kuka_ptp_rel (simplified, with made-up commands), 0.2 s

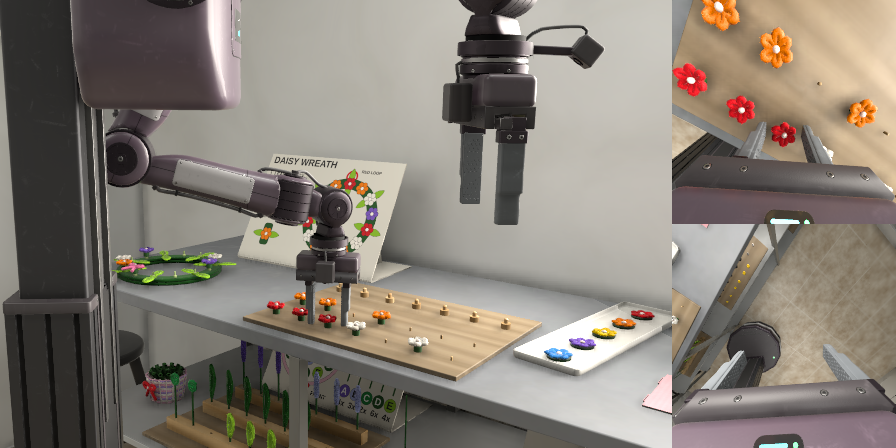R joints -31 120 23 122 -66 16 139, 393 -329 331, 0 0 -100, 0 -100 0, 110. L joints -31 -5 2 110 16 -79 57, 281 240 27, -1 0 -100, 97 -24 -1, 50. Torso joints 850. Base. Camera 185 -999 434, 9 98 -18, 100 -9 1

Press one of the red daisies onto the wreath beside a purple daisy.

L: GRIP(28.1)
